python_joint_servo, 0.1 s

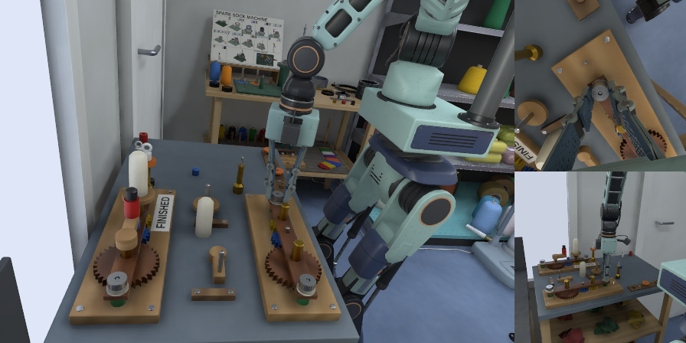R joints -62 44 -38 122 53 33 91, 381 197 76, 0 0 -100, -96 29 0, 24. Torso joints 423. Base. Camera 572 824 447, -19 -87 -46, -98 14 15
arm.servo_j([-1.083, 0.764, -0.671, 2.131, 0.931, 0.567, 1.580])
arm.gripper.move(0.024)
torso.move(0.423)
base.move(0.000, 0.000, 0.000)

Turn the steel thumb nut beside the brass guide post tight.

arm.servo_j([-1.122, 0.787, -0.718, 2.136, 0.987, 0.593, 1.716])
arm.gripper.move(0.039)
